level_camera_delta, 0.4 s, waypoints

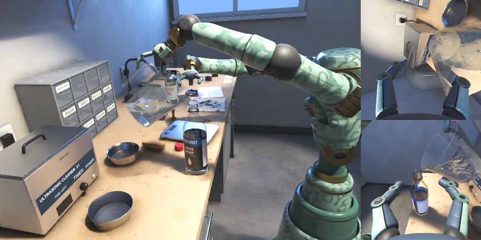R 13 242 845, -8 12 -99, -100 0 8, 52, tips 0 -32 96, 0 31 97. L -114 169 732, -77 64 0, 64 77 0, 40, tips 0 29 96, 0 -22 96. Camera 519, -3 41 91, 100 7 0

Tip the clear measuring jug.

R500500500500500500501t500500501i500500500 L507495500500500502485t500461481i500544467
